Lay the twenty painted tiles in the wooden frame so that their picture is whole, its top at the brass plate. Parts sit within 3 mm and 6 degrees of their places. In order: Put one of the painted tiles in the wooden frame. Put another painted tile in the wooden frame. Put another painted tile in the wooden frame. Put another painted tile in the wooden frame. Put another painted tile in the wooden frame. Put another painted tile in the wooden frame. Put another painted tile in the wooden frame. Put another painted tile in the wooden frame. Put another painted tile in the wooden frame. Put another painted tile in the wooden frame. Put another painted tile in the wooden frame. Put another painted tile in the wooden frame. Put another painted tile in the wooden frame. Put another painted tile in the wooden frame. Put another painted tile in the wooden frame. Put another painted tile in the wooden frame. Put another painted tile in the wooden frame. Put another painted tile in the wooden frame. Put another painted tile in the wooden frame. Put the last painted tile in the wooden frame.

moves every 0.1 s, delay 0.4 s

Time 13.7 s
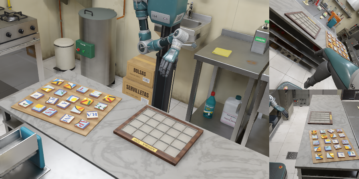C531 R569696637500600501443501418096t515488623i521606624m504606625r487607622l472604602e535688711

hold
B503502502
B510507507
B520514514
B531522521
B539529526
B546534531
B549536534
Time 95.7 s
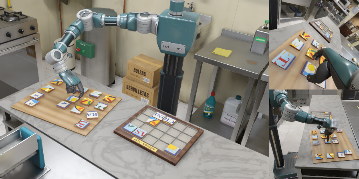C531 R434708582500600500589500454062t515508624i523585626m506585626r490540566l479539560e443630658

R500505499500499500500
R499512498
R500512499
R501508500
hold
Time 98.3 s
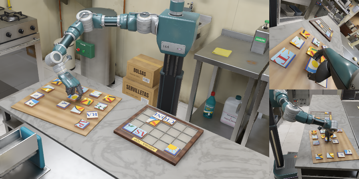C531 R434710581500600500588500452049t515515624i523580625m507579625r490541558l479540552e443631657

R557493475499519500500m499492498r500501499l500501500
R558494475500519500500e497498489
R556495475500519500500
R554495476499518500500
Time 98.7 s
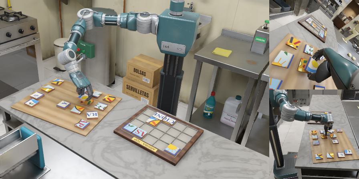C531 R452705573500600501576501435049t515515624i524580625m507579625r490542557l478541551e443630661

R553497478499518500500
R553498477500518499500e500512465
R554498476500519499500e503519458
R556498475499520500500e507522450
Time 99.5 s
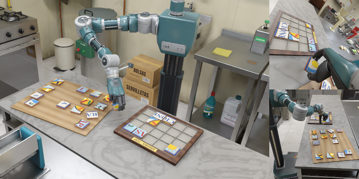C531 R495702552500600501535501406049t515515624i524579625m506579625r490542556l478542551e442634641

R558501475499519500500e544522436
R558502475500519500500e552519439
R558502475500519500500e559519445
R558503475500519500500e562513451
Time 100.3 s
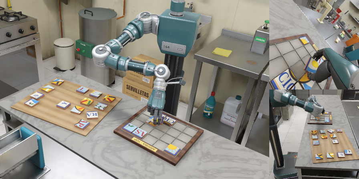C531 R546704527500600500475501403049t515515624i524579625m506579625r490542556l478542551e472653587

R530508488499511500500
R519508493499507500500
R509506497499504500500
R503503500
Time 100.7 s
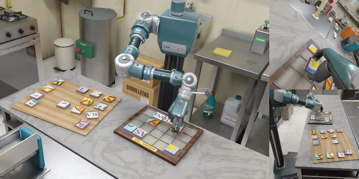C531 R569707517500600501450501413049t515515624i524579625m506579625r490542556l478542551e501656571

Rt500515498r500501499
hold
hold
hold
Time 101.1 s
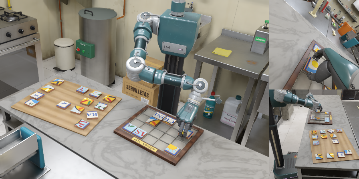C531 R576710513500600500442500419049t515515624i524579625m506579625r490542556l478542551e515658568

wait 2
R499500501
hold
R500499501
hold
Rt500513498i499494500m500493498
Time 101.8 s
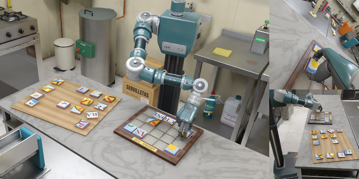C531 R576710513500600500442500419049t515515624i524579625m506579625r490543556l478542551e515659569

R501501500502500502500t500512499i500495500m500494499
R501503500503501504500t500510499i500496500
R501505500503501505500m500495499
R501506501503500504500t500509499
R501507501502500503500i500497500
R501506501t500508499
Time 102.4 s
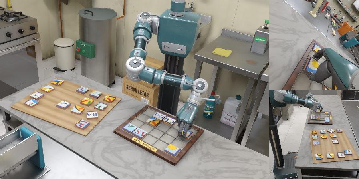C531 R575710513499600500442500419049t515515624i523580625m506579625r490543556l478542551e515659568

Rm500495499
R500501501r500500501
hold
hold
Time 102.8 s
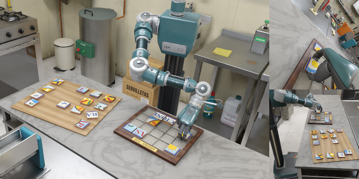C531 R575713513493600505441500419050t515515624i524580626m506579625r490543556l478542551e519659568

Rt500505500i500498500m500497500
R499500501499500499500t500502500i500499500m500499500
Rt500499500i500501500m500501500
R499499501500500500500t500499500i500502500m500501500
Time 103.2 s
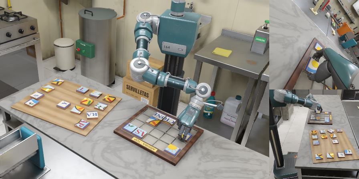C531 R575714513493600505441500419050t515515624i524580626m507579625r490543556l478542551e520659568

Rt500498500i500502500m500502500
Rt500498500i500503500m500503500
Rt500495500i500504500m500504500r500499502l500499501
Rr500498504l500500503
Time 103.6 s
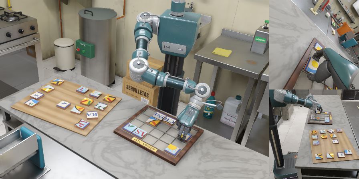C531 R575714513494600504441500419053t515513625i524581626m507581626r490543557l478542551e519659568

R501499501r500500504l500499504
R501494501r500500504
R499487501r500500503l501497504
R491484500l501498503e490490497
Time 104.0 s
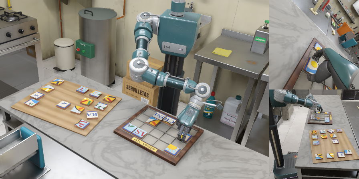C531 R575714513493600505441500419060t515510625i524585626m507584626r490542558l478541552e519659568

R481485500500499500500r499500502l501499503
R467488499500499499500
R455490499499499498500r500500502
R445491499498498498500r500499501l500500501e446493513
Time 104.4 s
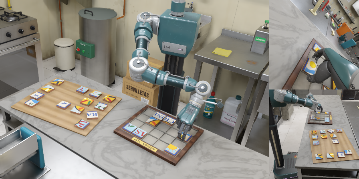C531 R575710513493600505441500419062t515508625i524586626m507585626r490542563l478539557e518658568

R439492499498498498500e443491518
R437494501499498498500r500499501e442492525
R437495503499498497500e445494530
R437496506499498498500e447493534
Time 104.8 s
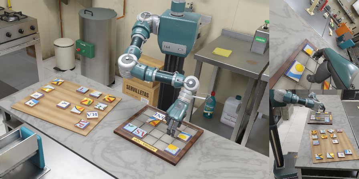C531 R559705513495600503443500418062t515508625i524586626m507585626r490542565l479539559e505655569

R438497509499498498500e451491537
R440497514499498499500
R441497518499497500500
R443499525
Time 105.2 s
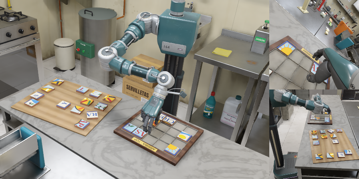C531 R532703513499600501445500416062t515508625i524586626m507585626r490540566l479539560e481652580

R446499531500498500500e465489552
R451500538500498500500e468486556
R455501544500498500500
R461502549501498500500
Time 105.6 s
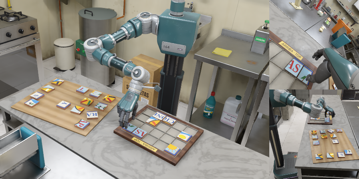C531 R505702520500600499449500414062t515508625i524586626m507585626r490540566l479539560e461649598

R466501552501498500500
R470502555500498500500
R473503557500498500500
R477504560501498500500
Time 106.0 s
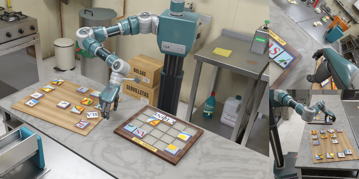C531 R484702537500600499451500413062t515508625i524586626m507585626r490540566l479539560e447644622

R480505560501498500500
R482506560500497500500
R484507559
R488508552500498500500
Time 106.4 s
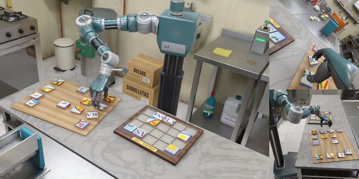C531 R471703561500600499454500411062t515508625i524586626m507585626r490540566l479539560e443636650

R491508541e517478536
R494509528501499500500e512488522
R496509516
R498506507
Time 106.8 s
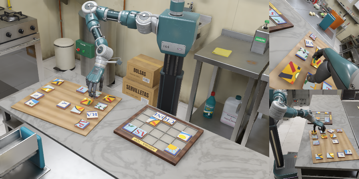C531 R464706587500600499457499410062t515508625i524586626m507585626r490540566l479539560e448623677

R500502502
hold
hold
hold
